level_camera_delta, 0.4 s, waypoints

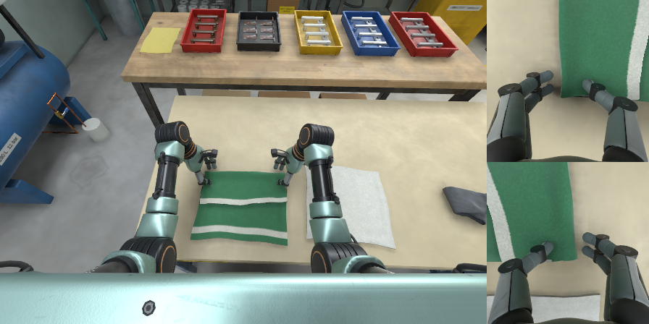R 130 689 378, -28 96 4, 7 -2 100, 44, tips 0 -31 145, 12 30 147, -12 30 147. L -121 690 381, 31 95 1, -6 3 -100, 44, tips 0 31 145, 12 -30 147, -12 -30 146. Base. Head 0 58. Camera 1509, 0 85 53, 100 0 0

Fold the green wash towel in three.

R500503496501500500490t500505501i500494500m500494500 L500504494500500500459t500474492i500521495m500520495 B500500500
